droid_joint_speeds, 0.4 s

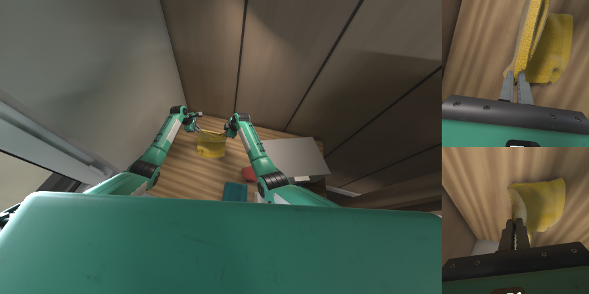R joints 32 -9 -15 56 18 -70 105, 697 3 942, 22 36 -91, -98 6 -21, 5. L joints 35 9 -18 56 38 -74 -90, 718 178 946, 18 -37 -91, -97 6 -22, 7. Torso joints 926. Base. Head 3 58. Camera 126 5 1702, 53 3 -85, 5 -100 0

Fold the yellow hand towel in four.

[-0.08, 0.01, -0.01, 0.25, -0.05, -0.11, 0.08, 1.00, -0.03, 0.03, -0.01, 0.18, 0.00, -0.10, 0.03, 0.94, 0.000, 0.000, 0.000, 0.000, 0.00, 0.00]
